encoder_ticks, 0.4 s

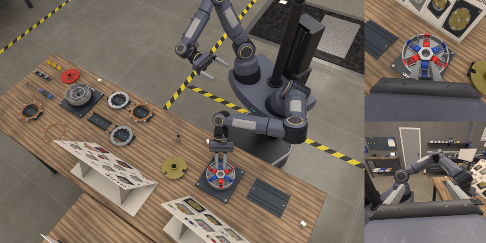R joints 24 18 25 109 53 88 53, 344 -59 283, -31 95 -7, 94 32 9, 110. L joints 29 55 59 100 72 -93 114, 563 269 73, 40 56 -73, 81 -58 0, 24. Torso joints 524. Base. Camera 946 697 1329, -24 -49 -84, -84 53 -7
2327,2258,2335,3286,2656,3050,2656,110,2376,2669,2721,3182,2870,994,3349,24,524,0,0,2048

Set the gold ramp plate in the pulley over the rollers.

2327,2259,2335,3285,2655,3051,2657,110,2323,2680,2732,3104,2875,978,3286,24,524,0,0,2048
